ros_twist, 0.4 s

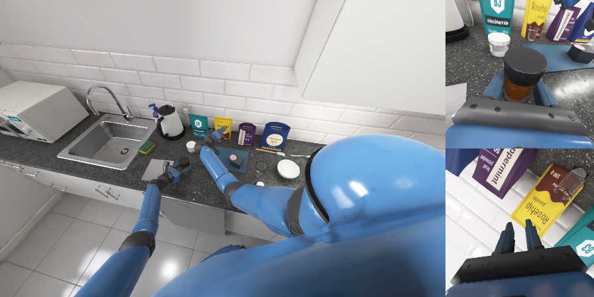R 711 -367 180, 51 -83 -21, 48 48 -73, 26. L 661 -78 48, 46 -82 -35, -87 -49 0, 57. Base. Head -29 50. Camera 98 -37 826, 56 -31 -77, -48 -88 0

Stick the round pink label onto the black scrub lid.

right_twist: {linear: {x: -0.173, y: 0.064, z: -0.166}, angular: {x: -0.46, y: 1.05, z: -0.32}}
right_gripper: {position: 0.026}
left_twist: {linear: {x: 0.000, y: 0.000, z: 0.000}, angular: {x: 0.00, y: 0.00, z: 0.00}}
left_gripper: {position: 0.049}
cmd_vel: {linear: {x: 0.000, y: 0.000}, angular: {z: 0.000}}
head: {pan: 0.00, tilt: 0.00}
